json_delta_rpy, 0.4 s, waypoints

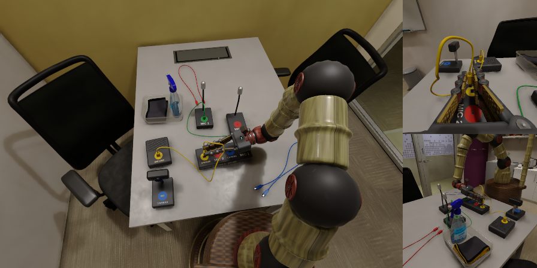R 426 184 103, -27 94 -20, 96 27 -2, 13. Base. Head 3 58. Camera 46 195 855, 52 3 -85, 5 -100 0

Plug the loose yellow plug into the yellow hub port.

{"arm": {"position": {"x": 1.9, "y": 0.5, "z": -1.5}, "grip": 0.00}, "base": {"forward": 0.2, "left": -0.1, "turn_left": 0.0}, "head": {"pan": -0.1, "tilt": 0.0}}
